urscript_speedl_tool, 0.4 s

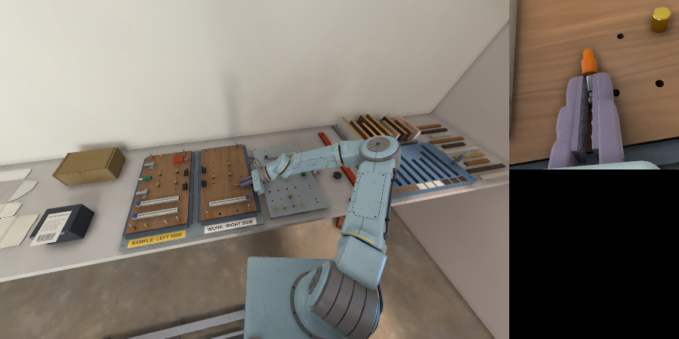R -52 629 463, -90 42 -12, -13 1 99, 5. Base. Head 2 49. Camera 655, 0 76 65, 100 0 0

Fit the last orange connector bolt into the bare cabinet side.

speedl(in_tool([0.064, 0.023, -0.011, -0.08, -0.19, -0.33]), a=5)
rq_move(255)
set_base([0.000, 0.000, 0.000])
set_head([0.00, 0.00])
